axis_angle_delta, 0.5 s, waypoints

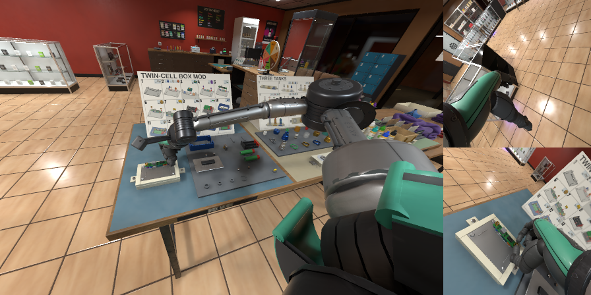R 534 -195 35, 5 1 -100, 100 -4 5, 2, tips 19 35 105, 18 59 107, 7 45 72, -9 41 65, -21 40 59. L 477 360 297, 0 0 -100, -85 -53 0, 96, tips 15 12 123, 21 -106 124, 4 -106 125, -13 -107 122, -28 -104 102. Base. Head -40 30. Camera 130 -58 400, 59 -56 -58, -64 -76 9

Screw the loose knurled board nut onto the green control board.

right position: 0.0 0.0 0.0; gripper: 0.0; thumb: -0.9 0.2 0.0; index: 0.8 -0.4 0.0; middle: 0.0 0.0 -0.1; ring: 0.0 0.0 0.0; little: 0.1 0.0 -0.1
left position: 0.0 0.0 0.0
base: 0.0 0.0 0.0
